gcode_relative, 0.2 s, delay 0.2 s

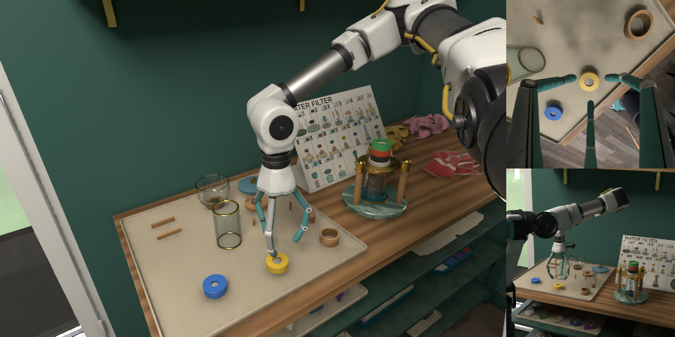R 328 -392 82, -1 0 -100, -81 58 1, 66, tips 0 -39 199, 34 20 199, -34 20 199. Base. Camera 225 164 575, 23 -85 -47, -97 -23 -6

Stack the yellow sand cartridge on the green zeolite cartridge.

G91 G1 X-0.3 Y-0.1 Z-1.5 A0.0 B0.0 C0.0 S65.6
